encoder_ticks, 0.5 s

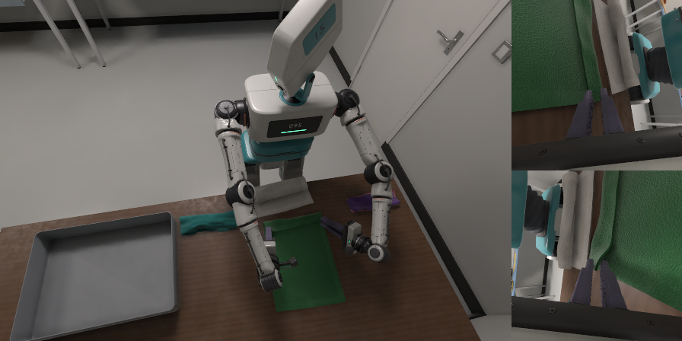R joints 78 2 -126 20 148 -115 -68, 424 -124 839, -79 20 -58, 59 0 -80, 13. L joints 71 16 -88 36 124 -112 -55, 421 128 841, -74 -38 -56, -60 -1 80, 14. Torso joints 345. Base. Camera 718 -305 1888, -49 15 -86, 19 98 6
2940,2069,614,2274,3731,737,1271,13,2857,2236,1048,2463,3454,773,1419,14,345,0,0,2048

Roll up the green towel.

3069,2104,466,2477,3869,873,1286,22,2891,2275,1051,2590,3434,819,1477,21,346,0,0,2048
